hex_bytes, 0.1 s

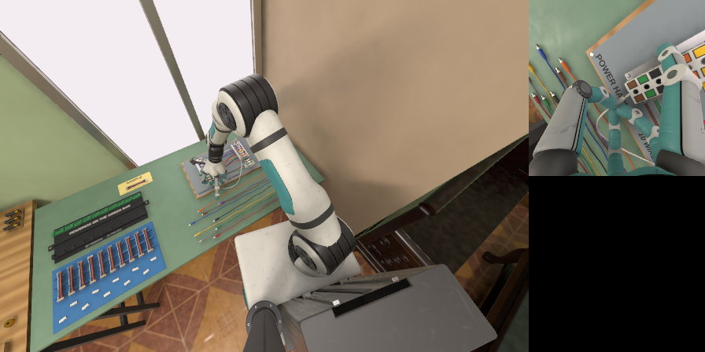R -246 793 445, -21 93 -30, 78 34 53, 3, tips 0 -14 133, 89 -29 145, 4 5 135, -7 3 135, -89 -29 145. Base. Camera 832, 0 85 52, 100 0 0

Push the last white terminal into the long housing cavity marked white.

8178017E6800800800FFF800800800800800800800800800800800800800800800800800800
